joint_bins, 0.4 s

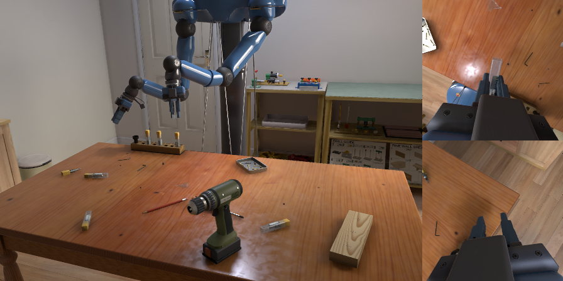R joints 24 5 111 -13 -84 21, 507 -457 885, 39 -42 -82, -73 -68 0, 34. L joints -29 45 69 -13 -105 41, 647 -42 972, 23 12 -97, 29 -96 -5, 16. Torso joints 656. Base. Camera 2016 617 1367, -89 -32 -32, -33 94 -3

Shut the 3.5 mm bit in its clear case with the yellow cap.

128 129 126 128 128 128 91 128 129 125 128 129 128 0 128 140 123 131
